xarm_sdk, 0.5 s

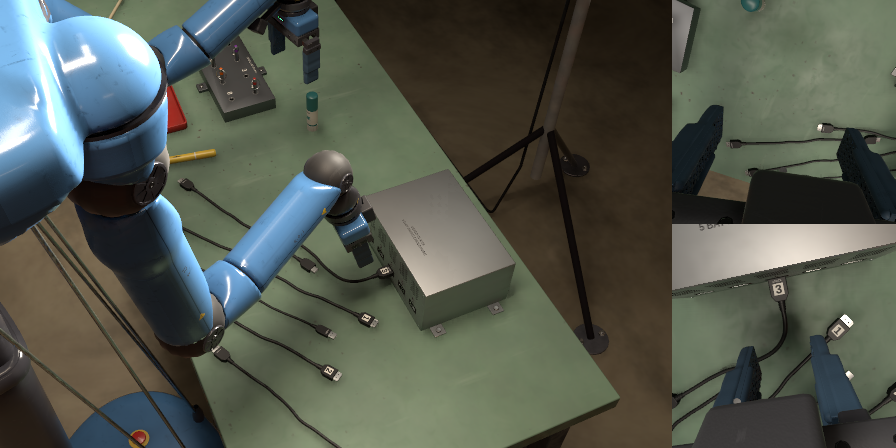R 492 -128 133, 25 -6 -97, -25 -97 -1, 42. L 603 209 273, 0 0 -100, 0 -100 0, 94. Base. Camera -120 -838 1335, 40 50 -77, 79 -61 1
right.set_servo_cartesian([492.3, -128.3, 132.5, -179.7, -15.1, -14.8])
right.set_gripper_position(379)
left.set_servo_cartesian([603.1, 208.5, 272.7, 180.0, 0.0, 0.0])
left.set_gripper_position(850)
base.move(0.0, 0.0, 0.0)

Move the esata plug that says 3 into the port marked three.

right.set_servo_cartesian([488.4, -127.4, 139.2, -179.7, -14.9, -14.8])
right.set_gripper_position(384)
base.move(-0.2, 0.1, 0.0)
